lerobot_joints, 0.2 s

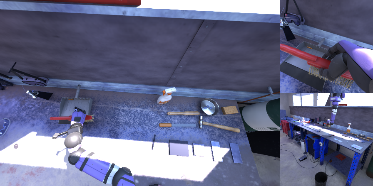R joints -70 6 98 43 -48 27, 306 462 1012, 7 50 -86, 99 8 12, 30, tips 14 20 122, 24 64 123, 4 64 122, -12 64 120, -28 93 103. Torso joints 455. Base. Head 5 69. Camera 256 4 1712, 36 3 -93, 8 -100 0
{"j1.pos": -69.9, "j2.pos": 5.5, "j3.pos": 98.1, "j4.pos": 43.5, "j5.pos": -48.4, "j6.pos": 26.6, "grip.pos": 32, "thumb_x.pos": 14.4, "thumb_y.pos": 19.5, "thumb_z.pos": 122.2, "index_x.pos": 24.2, "index_y.pos": 64.2, "index_z.pos": 122.8, "middle_x.pos": 4.5, "middle_y.pos": 64.4, "middle_z.pos": 122.5, "ring_x.pos": -12.3, "ring_y.pos": 63.6, "ring_z.pos": 119.8, "little_x.pos": -28.2, "little_y.pos": 93.3, "little_z.pos": 102.6, "t1.pos": 455.0, "forward.pos": 0.0, "left.pos": 0.0, "turn_left.pos": 0.0, "pan.pos": 4.6, "tilt.pos": 68.8}

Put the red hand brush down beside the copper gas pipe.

{"j1.pos": -70.4, "j2.pos": 4.5, "j3.pos": 99.8, "j4.pos": 45.2, "j5.pos": -48.7, "j6.pos": 25.7, "grip.pos": 16, "thumb_x.pos": 21.4, "thumb_y.pos": 62.5, "thumb_z.pos": 103.2, "index_x.pos": 20.6, "index_y.pos": 41.9, "index_z.pos": 114.9, "middle_x.pos": 4.4, "middle_y.pos": 50.9, "middle_z.pos": 117.2, "ring_x.pos": -11.8, "ring_y.pos": 57.0, "ring_z.pos": 117.8, "little_x.pos": -28.1, "little_y.pos": 93.3, "little_z.pos": 102.6, "t1.pos": 455.0, "forward.pos": -0.1, "left.pos": 0.0, "turn_left.pos": 0.0, "pan.pos": 4.6, "tilt.pos": 68.8}
